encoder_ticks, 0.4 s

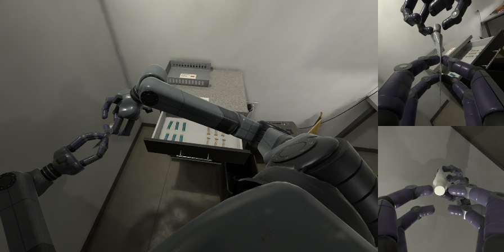R joints 25 44 -30 128 64 -68 -117, 615 -38 370, 36 66 -66, -93 27 -25, 26, tips 22 -22 156, 22 23 156, -22 22 156, -22 -22 156. L joints 8 4 1 99 91 -80 -17, 635 12 289, 19 -98 -1, -81 -15 -57, 0, tips 22 7 176, 22 -11 176, -22 -9 175, -22 8 175. Torso joints 721. Camera 113 -47 813, 53 -39 -75, -59 -80 0
2338,2547,1707,3510,2782,1269,719,26,22,-22,156,22,23,156,-22,22,156,-22,-22,156,2138,2095,2063,3179,3078,1135,1856,0,22,7,176,22,-11,176,-22,-9,175,-22,8,175,721

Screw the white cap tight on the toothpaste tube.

2338,2548,1708,3510,2784,1269,719,14,22,-18,156,22,15,156,-22,14,156,-22,-14,156,2138,2095,2064,3180,3079,1135,1856,0,21,-15,164,23,23,156,-21,21,158,-22,-20,159,721
